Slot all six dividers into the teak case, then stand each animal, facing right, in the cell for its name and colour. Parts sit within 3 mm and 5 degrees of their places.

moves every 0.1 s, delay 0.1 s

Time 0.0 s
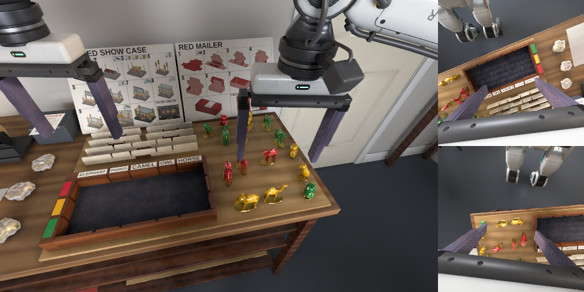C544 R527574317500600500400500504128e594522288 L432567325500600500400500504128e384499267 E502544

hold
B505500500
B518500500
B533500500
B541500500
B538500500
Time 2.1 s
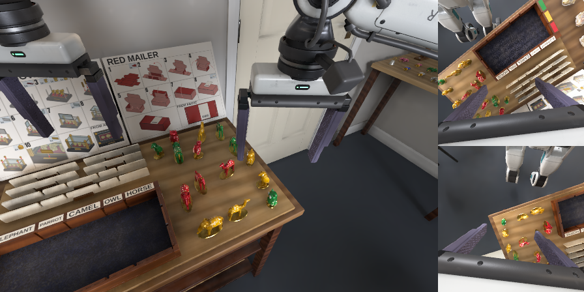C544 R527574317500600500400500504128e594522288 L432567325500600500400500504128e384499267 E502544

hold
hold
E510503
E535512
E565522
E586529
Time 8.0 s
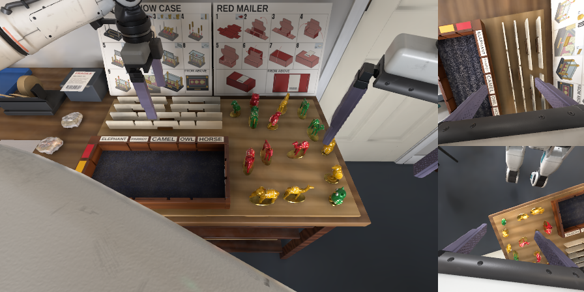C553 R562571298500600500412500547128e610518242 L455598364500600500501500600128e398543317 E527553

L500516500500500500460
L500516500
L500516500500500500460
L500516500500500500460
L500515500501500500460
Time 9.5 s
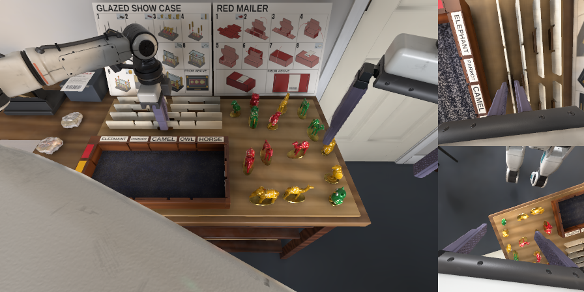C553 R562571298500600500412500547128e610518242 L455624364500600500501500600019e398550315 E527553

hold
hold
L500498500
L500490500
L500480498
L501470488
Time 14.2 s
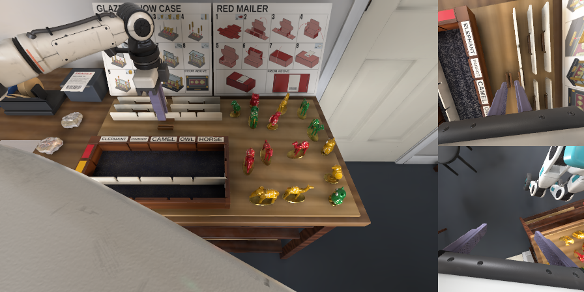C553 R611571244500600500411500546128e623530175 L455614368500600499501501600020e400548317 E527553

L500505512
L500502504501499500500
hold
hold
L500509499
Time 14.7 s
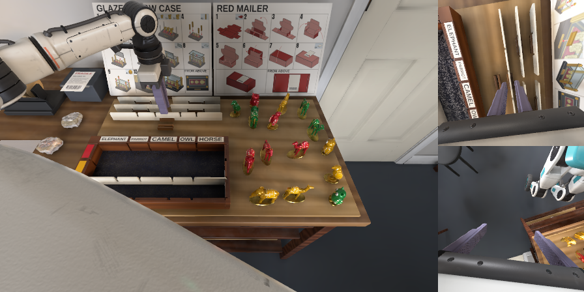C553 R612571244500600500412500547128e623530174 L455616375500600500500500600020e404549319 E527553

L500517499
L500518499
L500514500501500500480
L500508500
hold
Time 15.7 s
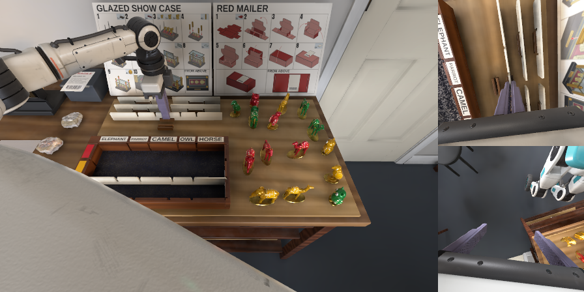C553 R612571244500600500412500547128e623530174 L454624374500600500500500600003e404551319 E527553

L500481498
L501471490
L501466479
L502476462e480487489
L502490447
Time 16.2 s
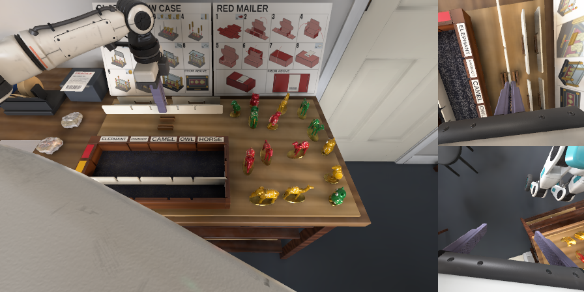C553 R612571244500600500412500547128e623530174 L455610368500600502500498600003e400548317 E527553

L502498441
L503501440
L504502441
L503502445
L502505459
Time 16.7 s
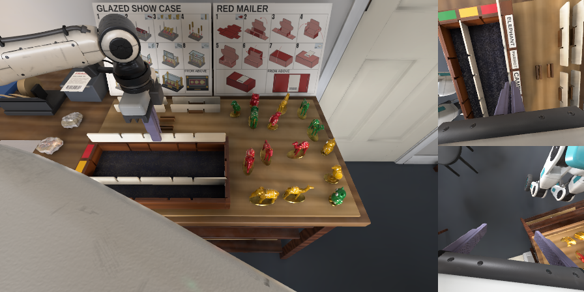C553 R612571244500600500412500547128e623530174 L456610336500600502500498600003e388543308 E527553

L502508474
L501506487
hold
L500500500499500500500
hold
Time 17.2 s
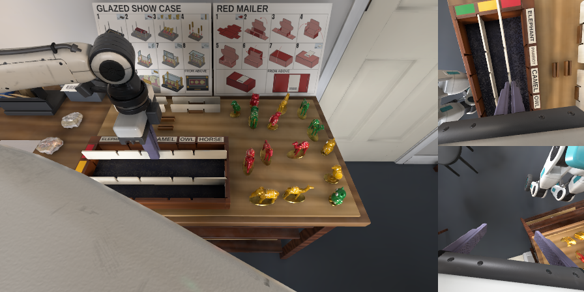C553 R612571244500600500412500547128e623530174 L457612326500600500500500600003e385542305 E527553

hold
L500502500
L499504500
L499506500
L500508500
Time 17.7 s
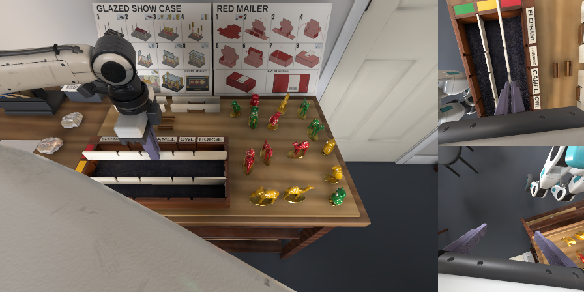C553 R612571244500600500412500547128e623530174 L456613326500600500500500600003e385543305 E527553

L500512500
L499515500
L500517500
L500517500
L500510500
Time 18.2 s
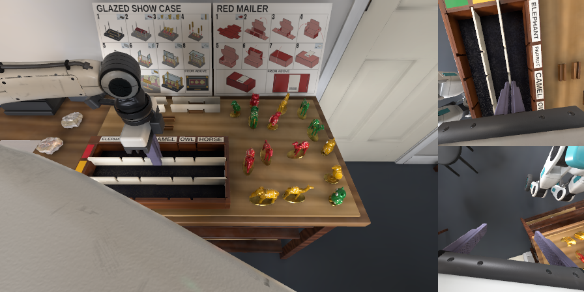C553 R612571244500600500412500547128e623530174 L456621326500600500500500600003e385544305 E527553

hold
hold
L500502500500500500517
hold
hold
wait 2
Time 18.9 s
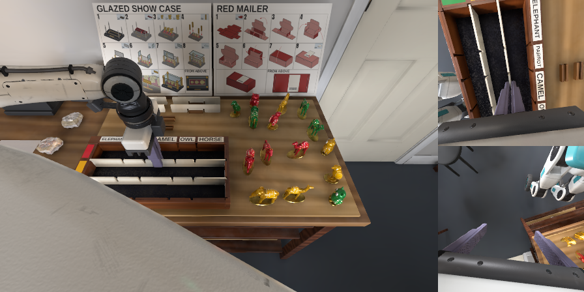C553 R612571244500600500412500547128e623530174 L456622326500600500500500600013e385545305 E527553

hold
L500493500
L500483500
L504479511
L511483529
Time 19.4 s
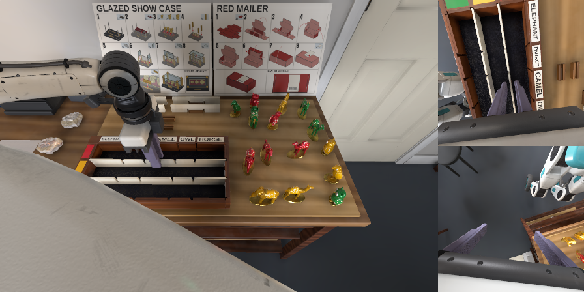C553 R612571244500600500412500547128e623530174 L457618327500600500500500600020e385544305 E527553

L517490543e523507522
L519496549e528507524
L519499552
L519500552
L519501552
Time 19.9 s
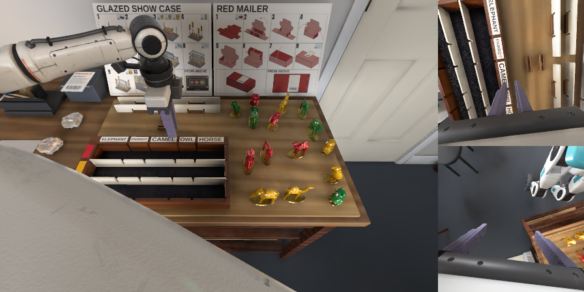C553 R612571244500600500412500547128e623530174 L466614351500600499500501600020e398548316 E527553

L519500552
L518501551
L518502549
L515503541
L510505529
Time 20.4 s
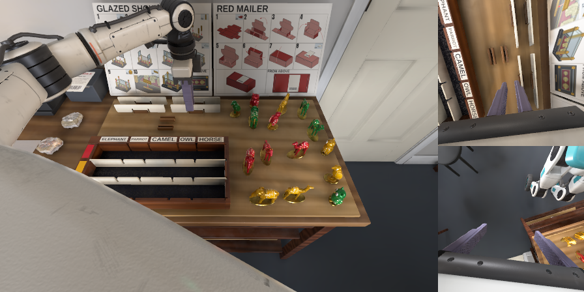C553 R612571244500600500412500547128e623530174 L476614378500600499500501600020e420550326 E527553

L505506516
L501504507
hold
hold
hold
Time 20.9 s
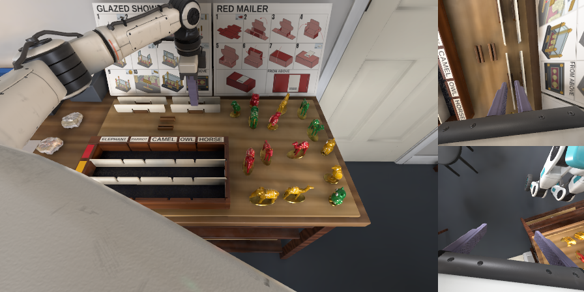C553 R612571244500600500412500547128e623530174 L478616384500600500500500600020e429550328 E527553

L500509500
L500518500
L500519500
L500514500500500500480
L501508500
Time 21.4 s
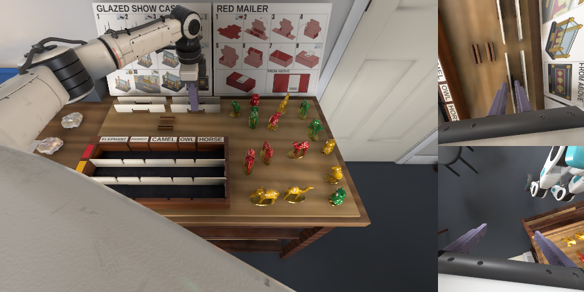C553 R612571244500600500412500547128e623530174 L478622384500600500500500600020e429553328 E527553

hold
hold
hold
hold
L500498500
L500490500e497493501
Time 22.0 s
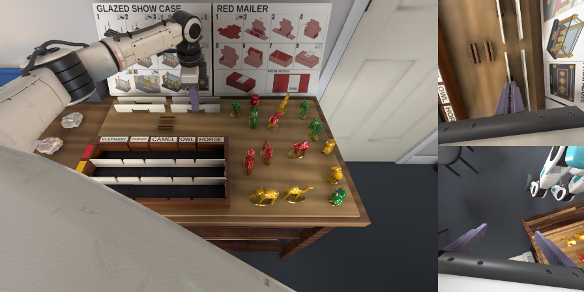C553 R612571244500600500412500547128e623530174 L478624384500600500500500600003e429554327 E527553

L500481498e494489501
L498471490
L496466480500497500500
L495476468500485500500
L494490458499473500500
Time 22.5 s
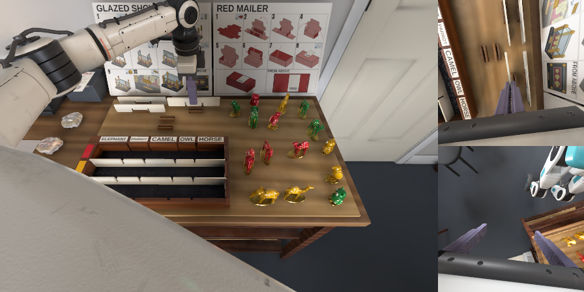C553 R612571244500600500412500547128e623530174 L477612380500600501498499600003e423549327 E527553

L493498456499467500500
L494500457499465499500
L494501458498464499500
L494501458498464500500e480499490
L494501458499465500500
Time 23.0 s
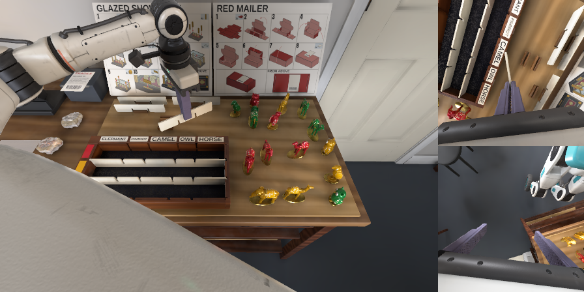C553 R612571244500600500412500547128e623530174 L474609357500600501443499582003e408550321 E527553

L494501458499465500500
L494501458499464499500
L494502458499464499500
L494501459498467500500
L494502460498471500500
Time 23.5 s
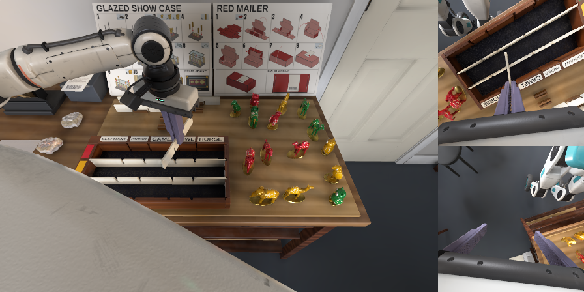C553 R612571244500600500412500547128e623530174 L471609334500600502404500529003e398549315 E527553

L496505467499482500500
L497507477500493500500
L498505488
hold
L500501500499500500500
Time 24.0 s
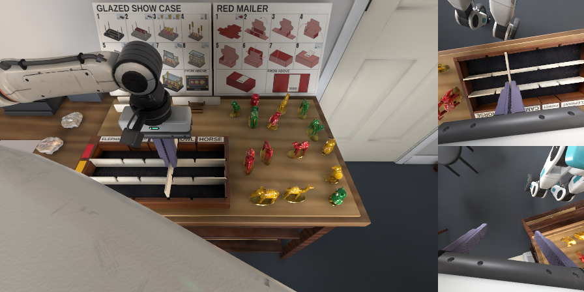C553 R612571244500600500412500547128e623530174 L468612319500600501400500500003e394550312 E527553

hold
hold
L501501500
L500504500
L500507500
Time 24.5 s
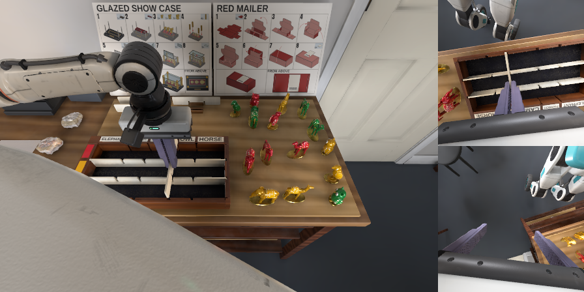C553 R612571244500600500412500547128e623530174 L468612319500600500400500500003e394550312 E527553

L500508500
L500511500
L500515500
L500517500
L500516500
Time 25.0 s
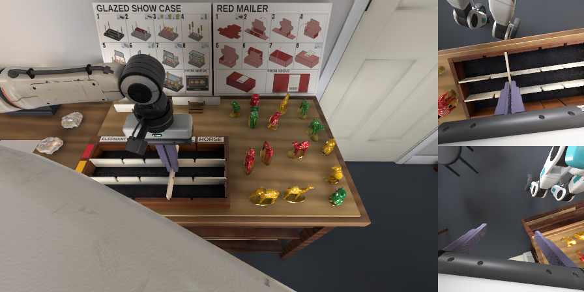C553 R612571244500600500412500547128e623530174 L468618319500600500400500500003e394552312 E527553

L500510500
hold
L500502500
hold
L500502500500500500517
hold
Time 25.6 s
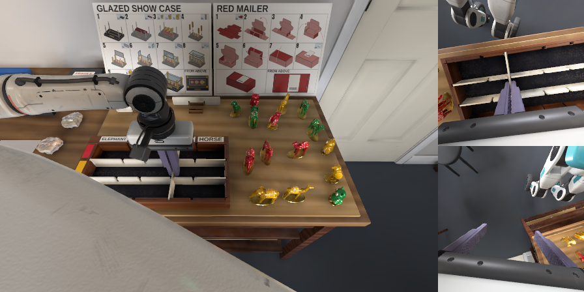C553 R612571244500600500412500547128e623530174 L468622319500600500400500500003e394553311 E527553

hold
hold
L500498500
L500487501
L497476506500502500500
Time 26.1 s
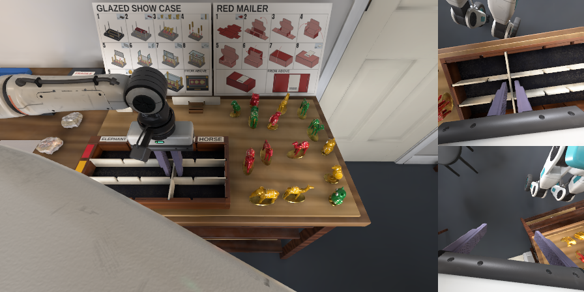C553 R612571244500600500412500547128e623530174 L468621319500600500400500500020e394553311 E527553

L487479522500511500500
L476489539500521500500
L472496547500529500500
L472499547500534500500
L472500546501537500500
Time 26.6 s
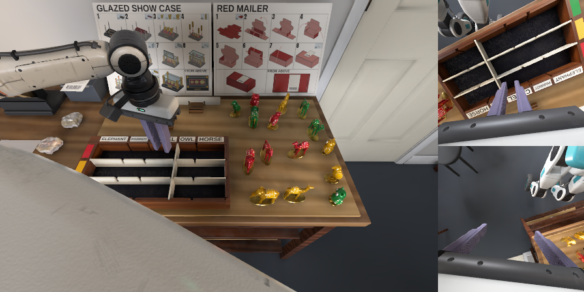C553 R612571244500600500412500547128e623530174 L458614336500600499406500535020e389547309 E527553

L472500546501537500500e499493500
L473500546501537500500
L473500547501537501500
L472500546501538501500
L473500546501537500500
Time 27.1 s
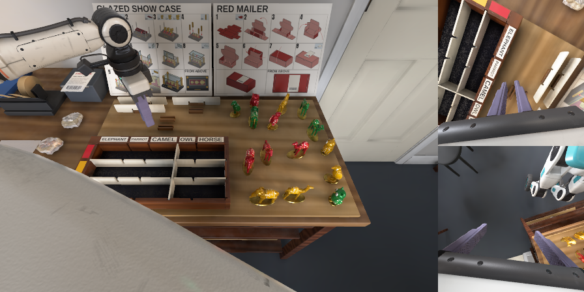C553 R612572244500600500412500547128e623531174 L443614362500600499450501587020e389545309 E527553

L474501545501534500500
L475502542501530501500
L481505533502520501500
L487507523502509501500
L493505512
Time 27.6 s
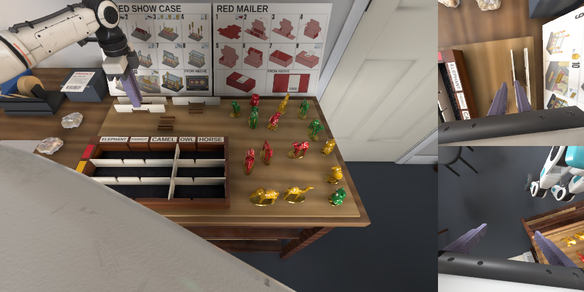C553 R612572244500600500412500547128e623530174 L430616383501600499498501600020e397547315 E527553

hold
hold
hold
L500509500500501500500
L500518500
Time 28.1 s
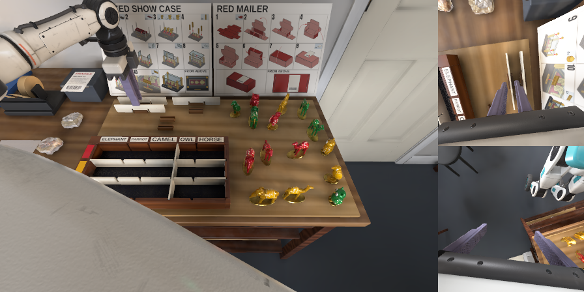C553 R612572244500600500412500547128e623531174 L429617385500600500500500600020e399548316 E527553

L501518499
L500514500500500500480
L500508500
hold
hold
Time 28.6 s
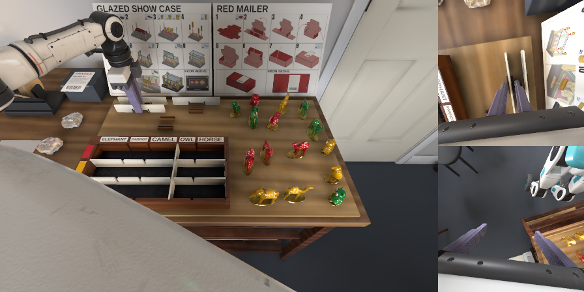C553 R612572244500600500412500547128e623530174 L429624385500600500500500600017e399550316 E527553

hold
hold
L500498500
L500490500
L500481499
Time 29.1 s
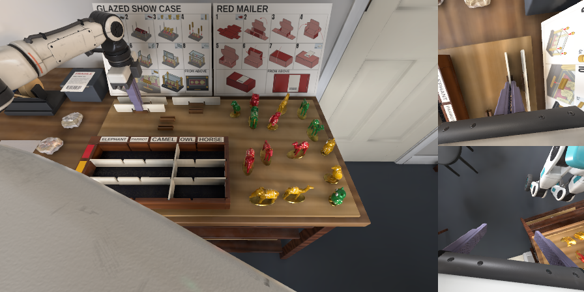C553 R612572244500600500412500547128e623530174 L430623384500600500500500600003e399550316 E527553

L500471490
L501466479500497500500
L502475467500485500500e476485484
L502490458499473500500
L502499456499467499500
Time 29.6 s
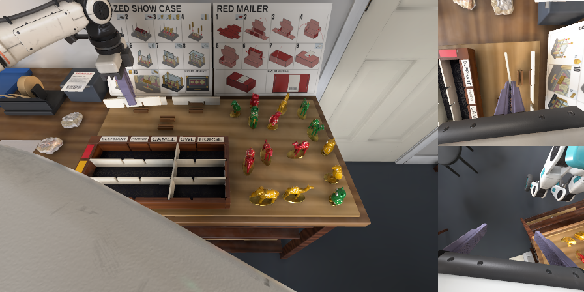C553 R612571244500600500412500547128e623530174 L430609374499600501485498599003e391544311 E527553

L502501457499465499500
L502501457498464499500
R500500500 L502501458498464499500
L503500458499464499500
L503501458499465499500
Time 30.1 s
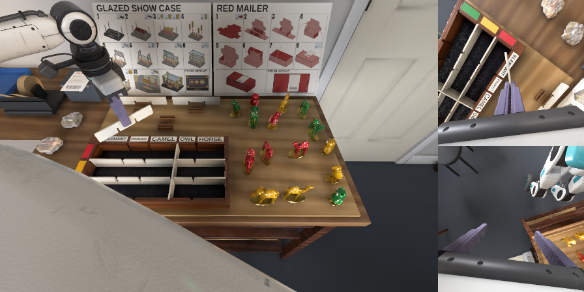C553 R612571244500600500412500547128e623530174 L431609351500600501427499569003e379538298 E527553

L502501458499465499500
L502501459499465500500
L502500459499467500500
L502501460499471499500
L502505468499482499500
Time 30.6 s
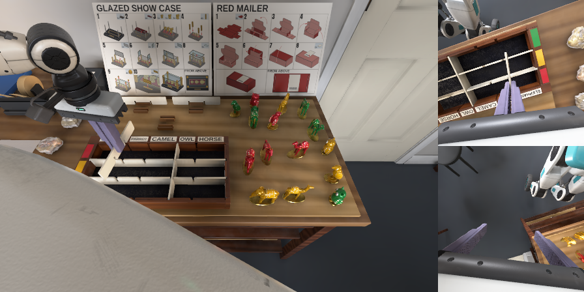C553 R612571244500600500412500547128e623530174 L432609328500600501401500512003e372529286 E527553

L501507477499493500500
L501505488
L500502496
hold
hold
L500501501
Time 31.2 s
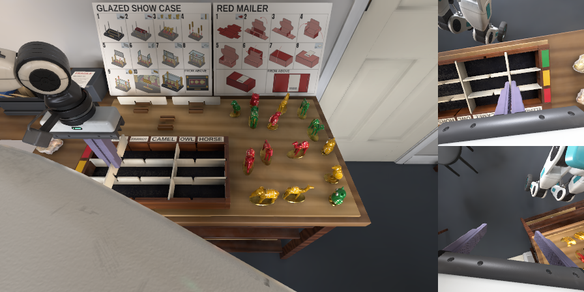C553 R612571244500600500412500547128e623530174 L432612319500600500400500501003e371525282 E527553

L499503502
L499506501
L500508500
L500512500
L500515500
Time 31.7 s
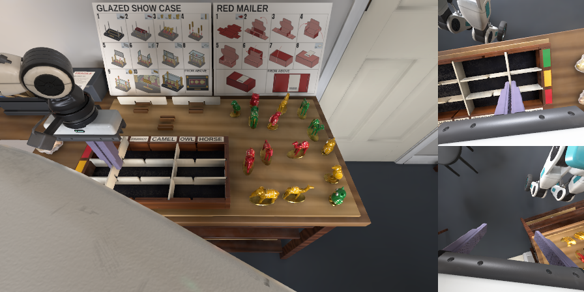C553 R612571244500600500412500547128e623530174 L432615320500600500400500501003e371526282 E527553

L500517500
L500516500
L500510500
hold
hold
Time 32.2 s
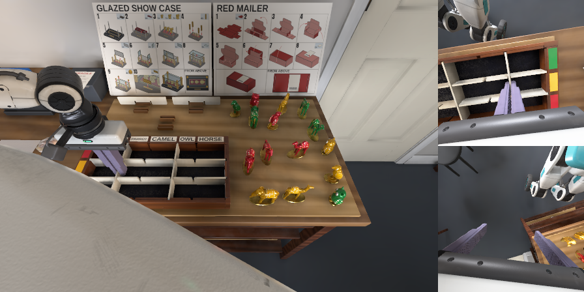C553 R612571244500600500412500547128e623530174 L432622320500600500400500501003e372527285 E527553

hold
L500501500500500500517
hold
hold
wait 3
L500493501
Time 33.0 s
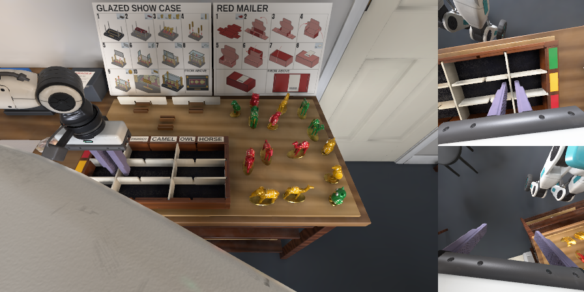C553 R612571244500600500412500547128e623530174 L432622320500600500400500501020e372527285 E527553

L500481503
L499477516501505500500
L498484536500516500500
L498494550499526500500
L498499554500532500500
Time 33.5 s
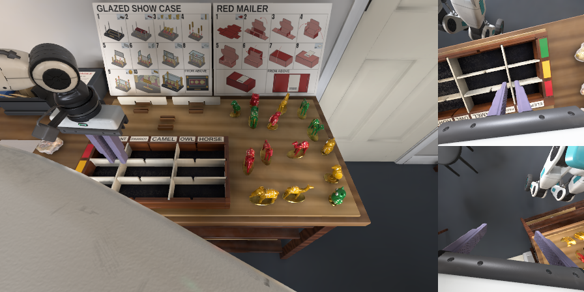C553 R612571244500600500412500547128e623530175 L432614328500600500401500512020e372528286 E527553

L498500553501536500500
L498499553501537500500
L498500553501537501500e520518528
L498501553501537501500e524515529
L497500554501537501500
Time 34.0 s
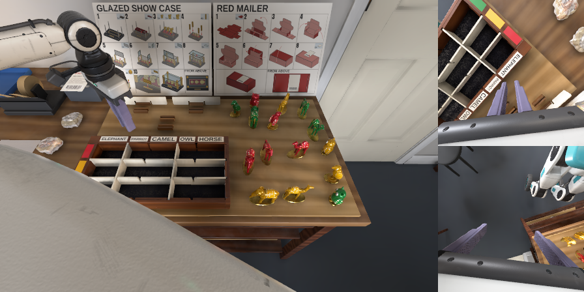C553 R612571244500600500412500547128e623530174 L431614356501600499429501570020e381540301 E527553

L497500554501536500500
L498501553502535500500
L498502552502533501500
L498503545502525501500
L498506534502513501500
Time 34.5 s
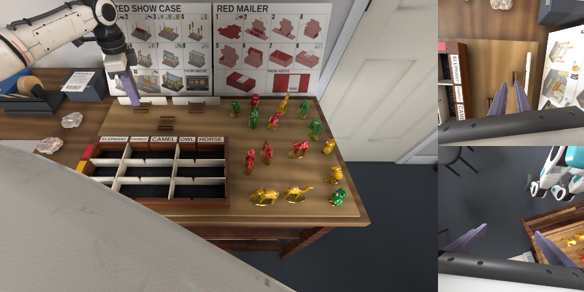C553 R612571244500600500412500547128e623530174 L430614385501600499487501599020e400547317 E527553

L497506521
L498503509501501501500
hold
hold
hold
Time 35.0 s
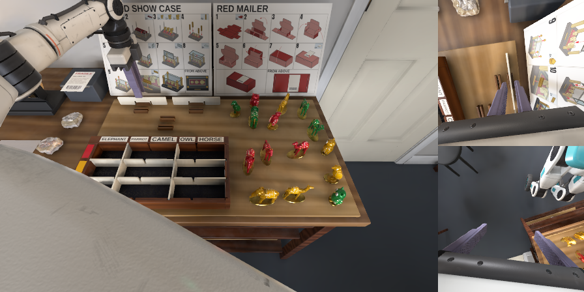C553 R612571244500600500412500547128e623530174 L430616395501600499500501600020e410548323 E527553

L500509500
L500518500501501500500
L500519500
L500513500500500500480
L501507500
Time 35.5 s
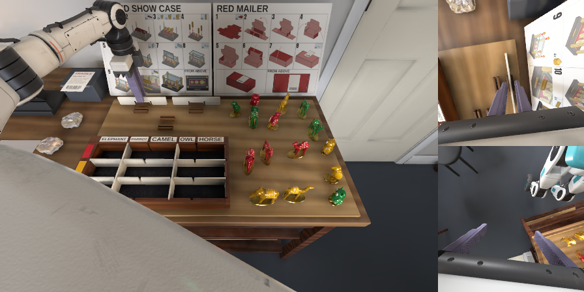C553 R612571244500600500412500547128e623530174 L429622395500600500500500600020e410550322 E527553

hold
L500500500
hold
L500500500
L500498500
